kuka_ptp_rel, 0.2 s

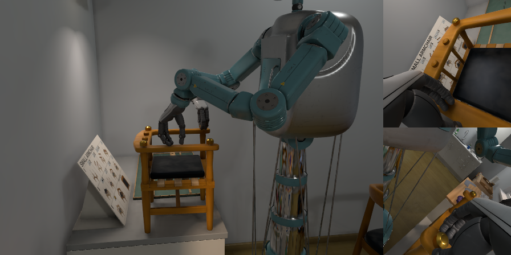R joints 35 41 -47 108 82 -77 -53, 345 -133 1101, -1 0 -100, -17 99 0, 28, tips 15 25 124, 23 69 126, 6 68 125. L joints 40 23 -43 97 38 -85 13, 467 121 1105, -18 10 -98, -84 51 21, 29, tips 15 -25 124, 24 -69 125, 6 -68 125. Torso joints 551. Base. Camera 494 1166 1387, -8 -97 -22, -100 8 -1

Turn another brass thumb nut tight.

R: PTP_REL {A1 3.09, A2 -2.20, A3 -1.88, A4 -3.84, A5 3.39, A6 -5.36, A7 -9.34}
R: GRIP(27.7)
L: PTP_REL {A1 -0.02, A2 -0.01, A3 -0.03, A4 0.12, A5 -0.06, A6 -0.07, A7 0.09}
L: GRIP(37.6)
L: SET_index({index_x -0.8, index_y 1.1, index_z 0.1})
